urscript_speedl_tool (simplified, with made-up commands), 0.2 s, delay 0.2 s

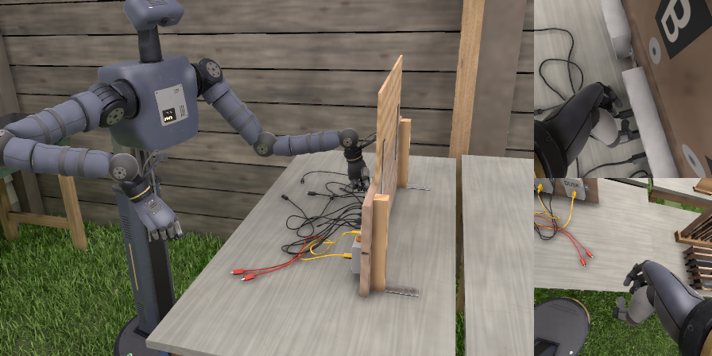R -293 636 1185, -3 90 42, 74 31 -60, 13, tips 18 27 106, 17 67 108, 6 43 74, -10 40 66, -21 39 60. L 339 771 1674, 22 77 -60, -19 -56 -80, 14, tips 18 -26 107, 17 -68 108, 6 -43 74, -10 -40 66, -22 -40 58. Base. Camera 828, -2 38 92, 100 5 0

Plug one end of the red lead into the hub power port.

right: speedl(in_tool([-0.002, 0.001, 0.000, 0.00, 0.00, 0.00]), a=5)
right: rq_move(220)
right: set_thumb([0.000, 0.000, 0.000])
right: set_index([0.000, 0.000, 0.000])
right: set_middle([0.000, 0.000, 0.000])
right: set_ring([0.000, 0.000, 0.000])
right: set_little([0.000, 0.000, 0.000])
left: speedl(in_tool([-0.112, 0.162, -0.071, -0.05, -0.39, 0.71]), a=5)
left: rq_move(219)
left: set_thumb([0.000, 0.000, 0.000])
left: set_index([0.000, 0.000, 0.000])
left: set_middle([0.000, 0.000, 0.000])
left: set_ring([0.000, 0.000, 0.000])
left: set_little([0.003, 0.001, 0.005])
set_base([0.000, 0.000, 0.00])
